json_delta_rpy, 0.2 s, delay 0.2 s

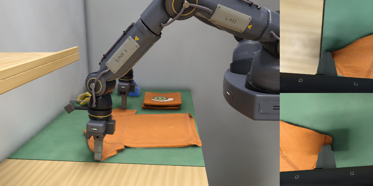R 597 -194 795, 9 0 -100, 0 -100 0, 0. L 586 299 795, 9 0 -100, 1 -100 0, 0. Base. Camera 355 1081 1192, 13 -96 -25, -99 -12 -2

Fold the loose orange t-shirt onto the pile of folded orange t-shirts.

{"right": {"position": {"x": 0.2, "y": 0.8, "z": 7.1}, "rotation": {"roll": 0.1, "pitch": 0.0, "yaw": 0.3}, "grip": 0.14}, "left": {"position": {"x": 0.2, "y": -0.8, "z": 10.0}, "rotation": {"roll": 0.4, "pitch": -0.1, "yaw": 0.5}, "grip": 0.14}}
